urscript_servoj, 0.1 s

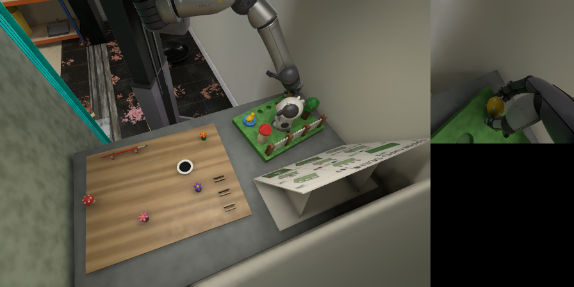R joints 104 -9 -13 69 -91 36 65, 600 -77 48, 1 1 -100, 68 73 1, 30, tips 13 16 105, 21 59 106, 6 58 105, -8 37 47. Torso joints 827. Base. Camera 387 -808 702, -9 53 -84, 98 19 1
servoj([1.8137, -0.1584, -0.2217, 1.2077, -1.5820, 0.6286, 1.1284])
rq_move(162)
set_thumb([0.013, 0.016, 0.105])
set_index([0.021, 0.059, 0.106])
set_middle([0.006, 0.058, 0.105])
set_ring([-0.008, 0.037, 0.047])
set_torso([0.827])
set_base([0.000, 0.000, 0.0000])

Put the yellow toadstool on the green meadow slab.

servoj([1.8132, -0.1580, -0.2213, 1.2073, -1.5816, 0.6286, 1.1275])
rq_move(120)
set_thumb([0.013, 0.009, 0.105])
set_index([0.021, 0.068, 0.106])
set_middle([0.006, 0.067, 0.105])
set_ring([-0.008, 0.036, 0.049])
set_base([0.000, 0.000, 0.0002])
